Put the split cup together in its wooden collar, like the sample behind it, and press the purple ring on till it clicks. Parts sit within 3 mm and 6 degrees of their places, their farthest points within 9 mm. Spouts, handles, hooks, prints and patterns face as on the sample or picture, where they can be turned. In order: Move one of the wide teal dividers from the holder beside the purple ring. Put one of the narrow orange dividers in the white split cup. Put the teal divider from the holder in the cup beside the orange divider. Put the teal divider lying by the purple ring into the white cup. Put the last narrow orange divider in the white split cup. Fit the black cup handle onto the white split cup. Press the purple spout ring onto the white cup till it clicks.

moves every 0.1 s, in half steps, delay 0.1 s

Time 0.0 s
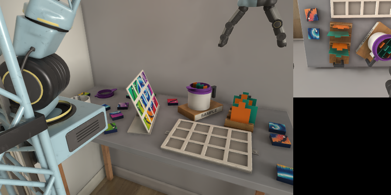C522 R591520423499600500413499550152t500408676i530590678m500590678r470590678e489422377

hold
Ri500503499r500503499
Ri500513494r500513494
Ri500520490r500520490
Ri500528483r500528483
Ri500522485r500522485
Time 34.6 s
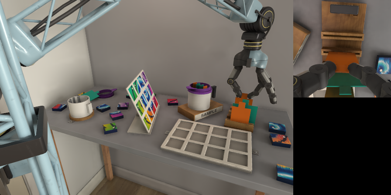C522 R598573431500600500586500449017t500478675i530598675m500519678r470598675e498467384

R500472500
R501480498
R500490500
hold
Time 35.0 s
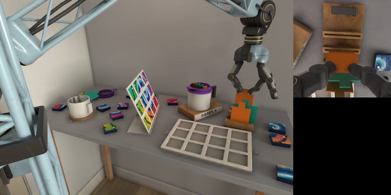C522 R598569431500600500586500449017t500478675i530598676m500519678r470598676e497466383

hold
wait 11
R498482499
R498460499
R500426500
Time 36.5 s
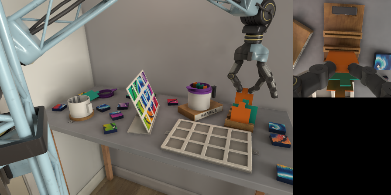C522 R598566431500600500586500449017t500478675i530598676m500519678r470598676e497465383

R500404500e489476488
R496382500
R487374499
R463376503
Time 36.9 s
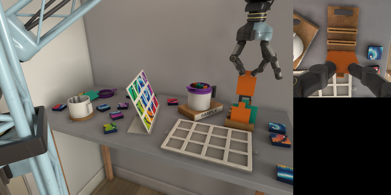C522 R598550430500600500586500449017t500478675i530598676m500519678r470598676e494460382

R439386507
R413410507
R395438510499498502500
R378468511e410414474
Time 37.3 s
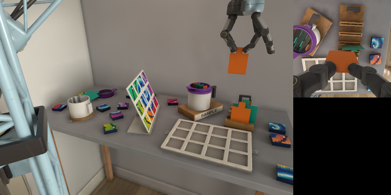C522 R587527431501600500586499450017t500478675i530598676m500519678r470598676e483446380

R369484510
R364494510502498501500
R363496511
R362500513499498502500
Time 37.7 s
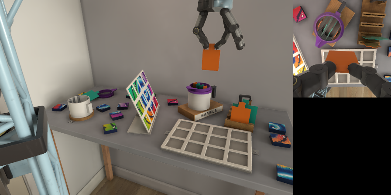C522 R558523434501600501587500451017t500478675i530598676m500519678r470598676e464429375

R363498511499498502500
R364500514e415454473
R363498511501498503500
R363500511
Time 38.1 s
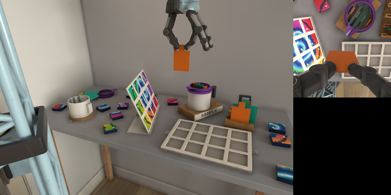C522 R530523437501600500588499452017t500478675i530598676m500519678r470598676e444418370

R365500512499496502500
R363498511
R363498511
R363498511501498503500
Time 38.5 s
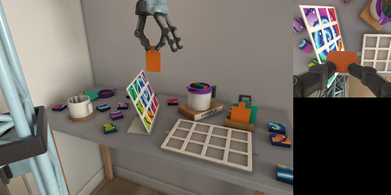C522 R502523439501600500589499453017t500478675i530598676m500519678r470598676e427411365

R365500512
R365500512
R362500513499498502500
R365498512
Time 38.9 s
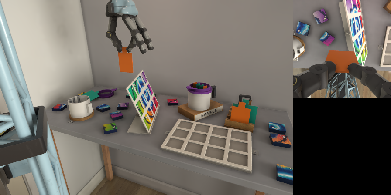C522 R475523441501600500589500454017t500478675i530598676m500519678r470598676e411407358

R365498512
R365500512501498503500
R362502513501496503500
R365512512
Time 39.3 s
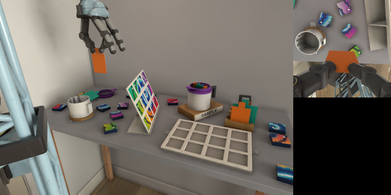C522 R447523444501600500590499455017t500478675i530598676m500519678r470598676e400406350

R369528513
R386556513501498503500
R405584512
R436604507
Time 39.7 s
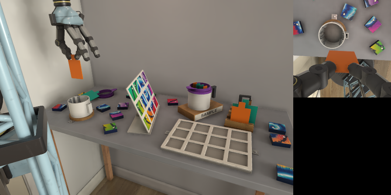C522 R422530446501600500590499457017t500478675i530598676m500519678r470598676e395406347

R464608506
R483588504
R493558503
R500530500
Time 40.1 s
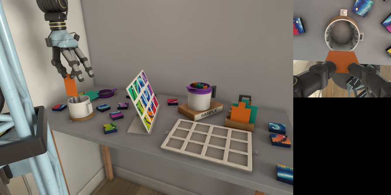C522 R415548447500600500590500457017t500478675i530598676m500519678r470598676e401406357

R501516498
R502508501
hold
hold
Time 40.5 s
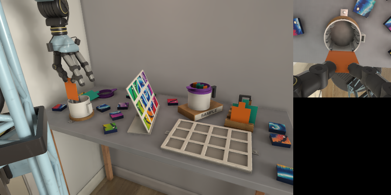C522 R415553447500600500590500457017t500478675i530598676m500519678r470598676e403407361

hold
R498502499501500498500
R498506496502498497500
R496508495504498498500
R498508496504498498500
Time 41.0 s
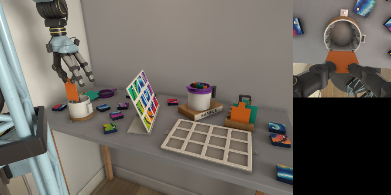C522 R415554446501600501591500458017t500478675i530598676m500519678r470598676e403407360

R498510499
R498510499
R500510500
R501508498
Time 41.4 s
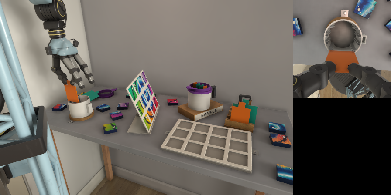C522 R414556446502600502591500458017t500478675i530598676m500519678r470598676e403407360

R500508500t500506498m500492498
R500506500
R500504500
hold
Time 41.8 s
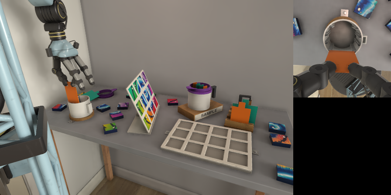C522 R414557446502600502591500458017t500479675i530598676m500519678r470598676e404407362

hold
R500510500e515502507
R500524500
R502546501
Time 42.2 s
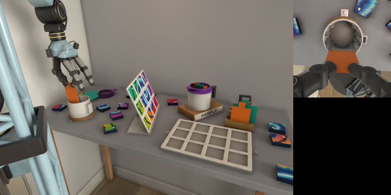C522 R414558446502600502591499458017t500479675i530598676m500519678r470598676e404407362

R499562502
R497566501
R498562499
R500546500
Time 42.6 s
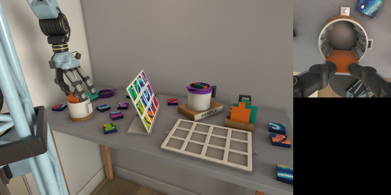C522 R414570446501600502591500458017t500479675i530598676m500519678r470598676e412409372

R500528500
R500512500
hold
hold
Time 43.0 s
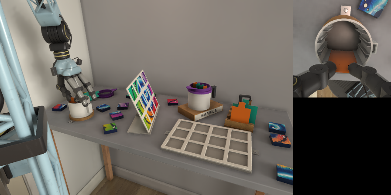C522 R414575446502600502591500458017t500479675i530598676m500519678r470598676e415411378

Rt500504499m500494498
Rt500501499m500498499
Rt500499500m500501500
hold
Rt500499500m500501500
Rt500498500m500501500
Rt500496500m500503500
Rt500491500i500509495m500507500r500509495
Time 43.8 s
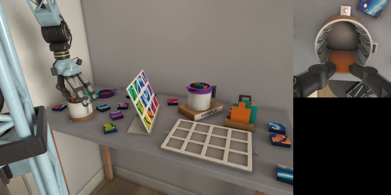C522 R414575446502600502591500458021t500477675i530598676m500522678r470598676e415411378

Rt500489501i500515491r500515491
Rt500489501i500519487r500519487
Rt500492501i500517488r500517487
Ri500512490r500512490
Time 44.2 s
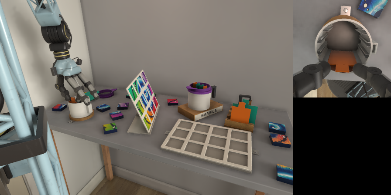C522 R414575446502600502591500458037t500468676i530614666m500528678r470614666e415411378

R500498500i500508494r500508494
R500486500r500504497
R500464500t500502500
R504428498500498500500t500504500i500501499
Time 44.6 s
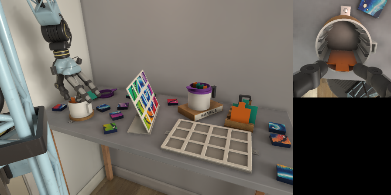C522 R414574446502600502591500458041t500464676i530624658m500528678r470624657e414411377

R509400496500494500500r500502498
R528384496500486500500t500503500
R551386494498474499500
R577408489497462501500
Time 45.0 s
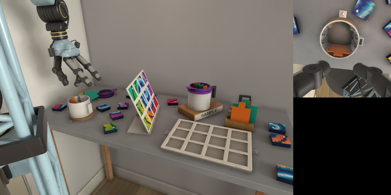C522 R418554446502600503593499464037t500468676i530625657m500528678r470622659e405407361

R594434486497454501500t500501500
R607460484497448501500
R614478484498444499500
R618492482498442499500
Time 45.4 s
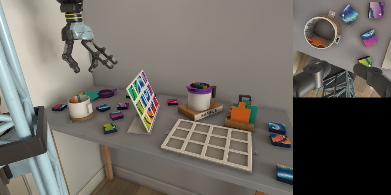C522 R437541443500600503600500496036t500469676i530625657m500528678r470622659e400406353

R619498483498442499500
R620500481498440499500
R625500481499438497500
R628500481499436497500
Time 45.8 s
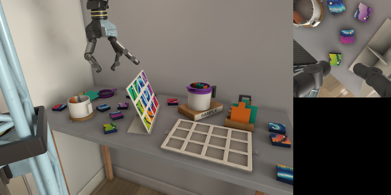C522 R458541439499600502595500532036t500469676i530625657m500529678r470622659e407407357

R628500481499436497500e567512521
R630500480498436499500
R639498478499430497500
R646500478499430497500
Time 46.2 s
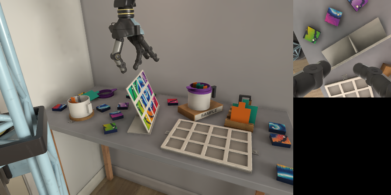C522 R487541435498600501568500574036t500469676i530625657m500529678r470622659e420409361

R632500481499434497500
R629500482499434497500
R632500481499434497500e588532503
R632500481499434497500
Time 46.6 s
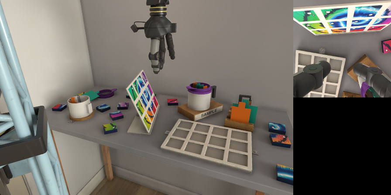C522 R514541431498600501526500596036t500469676i530625657m500529678r470622659e437413364

R631500478499434497500
R630500480499434497500
R632502481499434497500
R632500481501434498500
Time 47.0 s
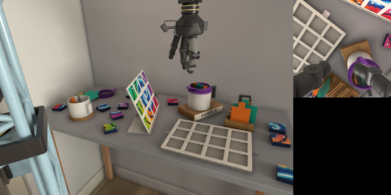C522 R541541427499600500480500598036t500469676i530625657m500529678r470622659e455421364

R632500481501434498500e596560487
R632502481499434497500e594566486
R629510479499436497500e585568504
R622524482499438497500e577570517
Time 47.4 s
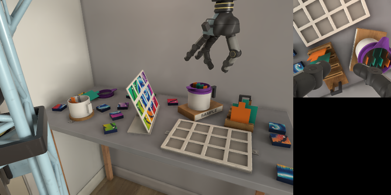C522 R568541422499600500438499578036t500469676i530625657m500529678r470622659e475434361

R610550486499444497500e567572537
R596576487501452498500e555570551
R566594492501466498500e542560550
R540596497499480497500
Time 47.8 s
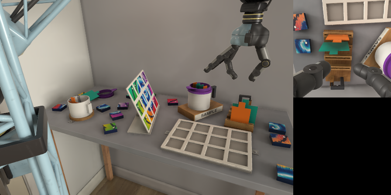C522 R589552419498600500414498550036t500469676i530625657m500529678r470622659e490449367

R517578499500490496500
R506550499
R498524499
R497512501
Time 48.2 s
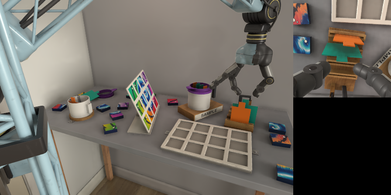C522 R593566418500600500410500544036t500469676i530625657m500529678r470622659e495457371

R499506502
hold
hold
R500492500500508500500
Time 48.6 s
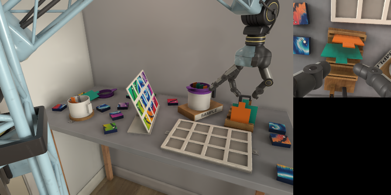C522 R593568419500600500410500545036t500469676i530625657m500529678r470622659e495457371

R500484500500520500500
R500482500500544500500
R499488502500564500500
R499494502500580500500
